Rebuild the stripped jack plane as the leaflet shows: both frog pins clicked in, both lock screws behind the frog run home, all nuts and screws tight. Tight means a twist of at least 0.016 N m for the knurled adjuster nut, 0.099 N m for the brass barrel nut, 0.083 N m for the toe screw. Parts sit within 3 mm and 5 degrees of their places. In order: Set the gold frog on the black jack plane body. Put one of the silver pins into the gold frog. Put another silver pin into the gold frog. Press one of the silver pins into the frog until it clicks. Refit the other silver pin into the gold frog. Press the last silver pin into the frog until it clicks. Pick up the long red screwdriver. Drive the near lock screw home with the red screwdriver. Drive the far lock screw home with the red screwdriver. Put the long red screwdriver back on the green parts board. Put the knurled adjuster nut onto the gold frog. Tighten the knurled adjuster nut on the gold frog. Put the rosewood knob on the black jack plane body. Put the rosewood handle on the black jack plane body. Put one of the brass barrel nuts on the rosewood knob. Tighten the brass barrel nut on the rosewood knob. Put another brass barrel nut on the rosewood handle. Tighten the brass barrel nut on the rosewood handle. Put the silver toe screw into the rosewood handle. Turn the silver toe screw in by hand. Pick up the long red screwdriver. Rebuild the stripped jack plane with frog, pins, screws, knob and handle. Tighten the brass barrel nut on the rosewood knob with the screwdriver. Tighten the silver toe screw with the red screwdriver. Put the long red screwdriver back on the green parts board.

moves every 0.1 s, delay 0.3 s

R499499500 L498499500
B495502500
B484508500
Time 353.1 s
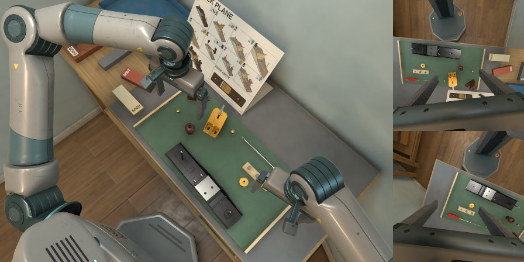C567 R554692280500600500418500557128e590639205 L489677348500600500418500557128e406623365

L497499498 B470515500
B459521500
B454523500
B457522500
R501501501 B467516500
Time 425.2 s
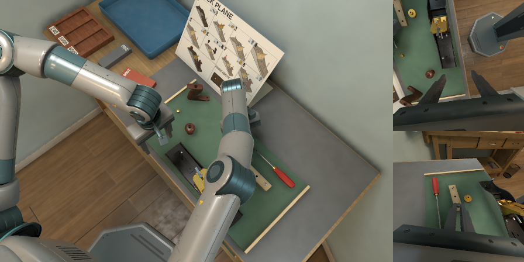C567 R546740325524571434406500465011e520666289 L468715332500600500423500436080e388628353

hold
hold
R500499498
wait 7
R500500497
R500501496
R501502494
R501503494
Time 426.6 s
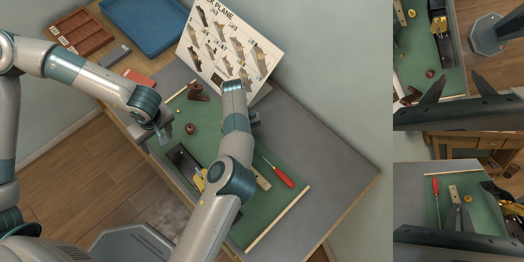C567 R547741325524571434406500465011e520666288 L468715332500600500423500436080e388628354

R501504494
R500505495
R500506496
R500506497
R500506498
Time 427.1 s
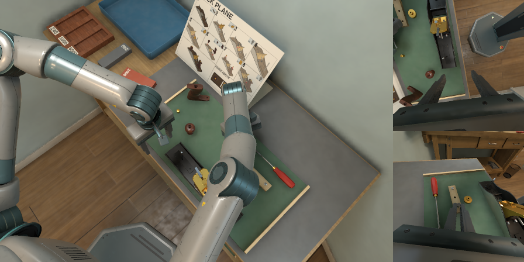C567 R547742323524571434406500465011e521665288 L469715332500600500423500436080e388628354

R500505498
R499504498
R499505498
R500499499
R500499498
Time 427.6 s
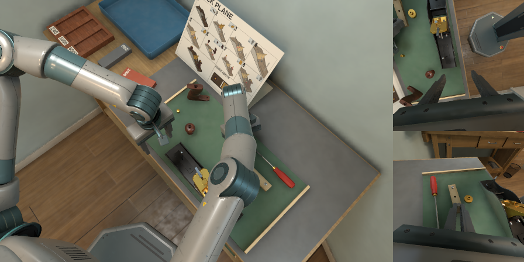C567 R547744323525570433406500465011e522666288 L468715332500600500423500436080e388628354

hold
hold
hold
hold
hold
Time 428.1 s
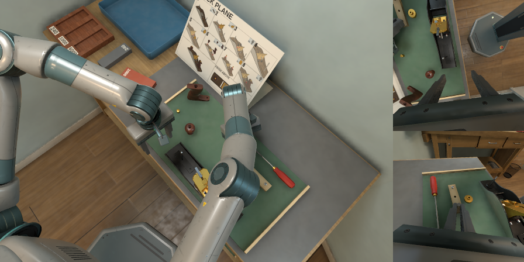C567 R547744323524571434406500465011e522666287 L469715333500600500423500436080e388628354

R499500498
R499501498
R499502498
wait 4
R499502499
hold
R500501498
hold
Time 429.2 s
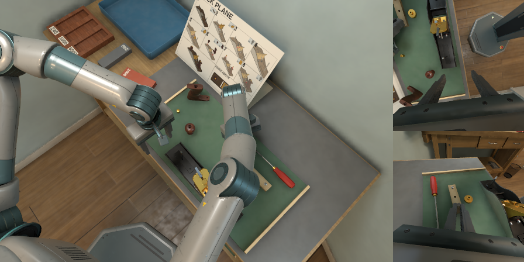C567 R547744322525570433406500465011e522666288 L468715332500600500423500436080e388628354

R500502497
R499502497
hold
R498501498
hold
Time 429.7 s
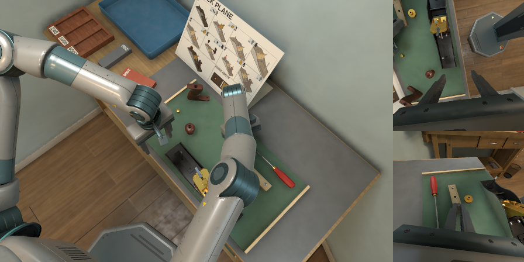C567 R547744322525570433406500465011e522666287 L468715332500600500423500436080e388628354

R497502499
R498502500
R498501501
hold
R500502500
R501502500
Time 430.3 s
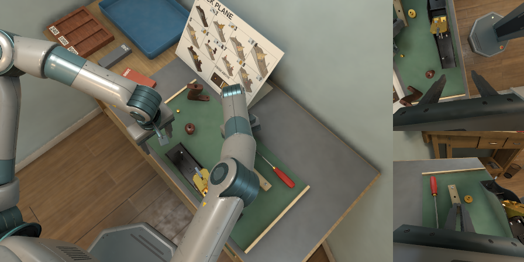C567 R547744322525570433406500465011e522666288 L469715332500600500423500436080e388628354

hold
R502501499
R502502498
R503502497
R502502496
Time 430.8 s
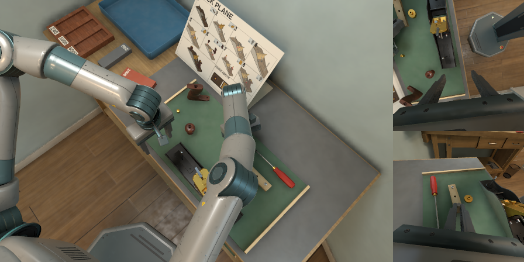C567 R547744323524570433406499465011e522667288 L468715332500600500423500436080e388628354

R502502496
R501501496
hold
R500501498
R500502499
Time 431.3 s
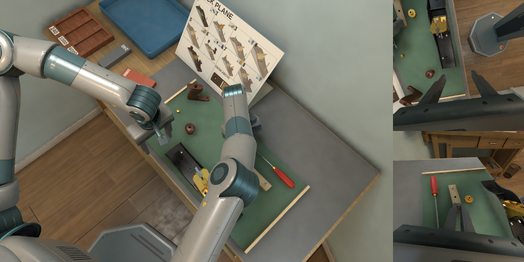C567 R548744322524570433406500465011e522667288 L468715332500600500423500436080e388628354

R500502499501501500500
R500503499
R499503498
R498502498
R497502498
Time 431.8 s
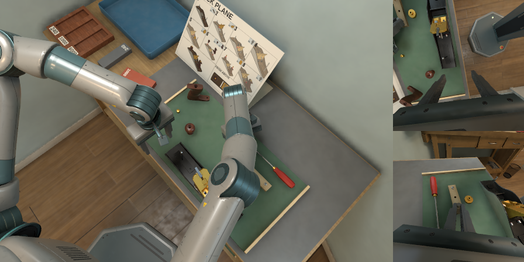C567 R548744322524570433406500466011e522667287 L468715332500600500423500436080e388628354

hold
R496502498
R495502498
R494502499
R494501500
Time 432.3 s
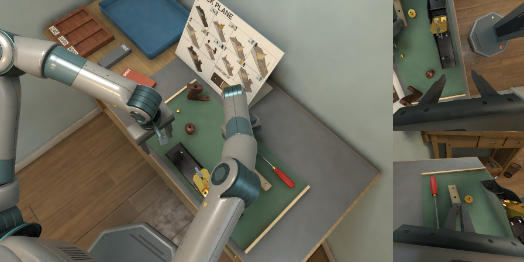C567 R548744322525570433406501466011e523666287 L469715332500600500423500436080e389628354

hold
R496502501
R497502502
R498501502
R500501501
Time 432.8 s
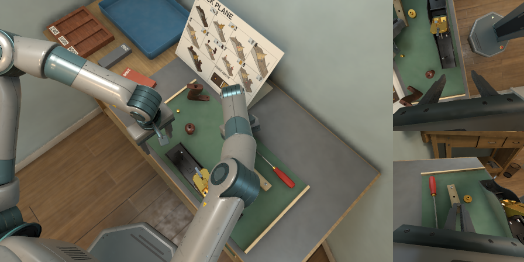C567 R547744322525570433406500466011e522666287 L469715332500600500423500436080e388628354

hold
R502502500
R502502501
R503502500
R504502499
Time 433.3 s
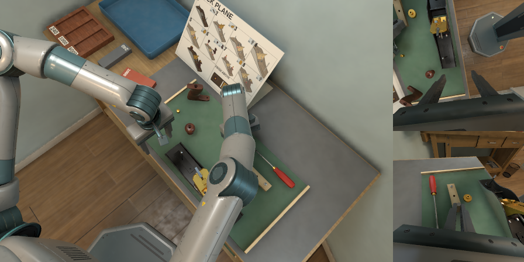C567 R546744323524571433406500466011e522667288 L468715332500600500423500436080e388628353

R504502499
R504501499
R504502498
R504502497
R503501496
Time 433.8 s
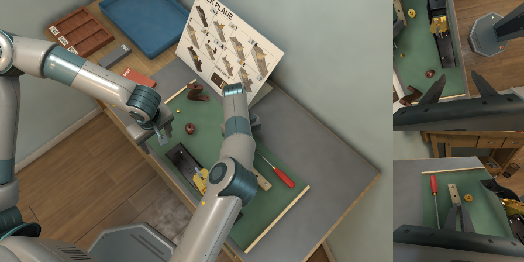C567 R547744323524571433406499466011e521668288 L468715332500600500423500436080e388628354

R502501496
R501502496
R500502496500500500500
R500501495
R499501495
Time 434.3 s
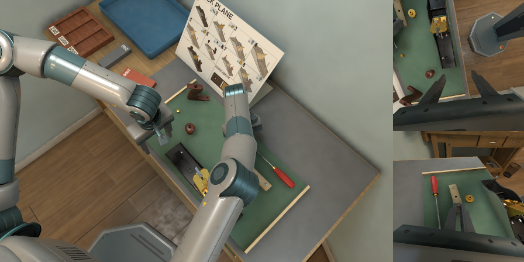C567 R548744323524571434406500466011e522667288 L468715332500600500423500436080e388628354

R499502495
hold
R498502496
R497501496
R496502496
